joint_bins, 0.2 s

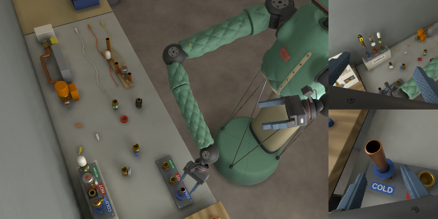R joints 75 10 -104 94 25 -61 -96, 777 246 86, 65 30 -70, 41 -91 -1, 60. L joints 4 110 25 144 -108 37 34, 567 260 661, 82 -42 -38, -55 -75 -38, 110. Torso joints 779. Base. Camera 1135 555 1523, -27 -44 -86, -90 43 6

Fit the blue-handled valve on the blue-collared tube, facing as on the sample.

130 132 129 138 129 120 131 138 128 128 128 128 128 128 128 255 128 128 128 128
